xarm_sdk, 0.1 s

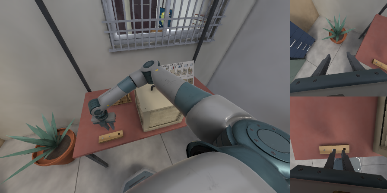R 519 30 121, 3 -4 -100, -39 -92 2, 25. L 460 485 373, 38 17 -91, 42 -91 0, 69. Base. Camera 124 -36 776, 61 -33 -72, -47 -88 0
right.set_servo_cartesian([518.9, 30.2, 121.2, 178.8, -2.4, -22.7])
right.set_gripper_position(164)
left.set_servo_cartesian([459.7, 485.4, 373.3, 179.9, -25.0, 24.8])
left.set_gripper_position(458)
base.move(0.0, 0.0, 0.0)

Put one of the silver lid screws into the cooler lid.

right.set_servo_cartesian([514.5, 60.8, 67.7, 180.0, -0.5, -13.2])
left.set_servo_cartesian([459.6, 485.5, 373.2, 179.9, -25.0, 24.8])
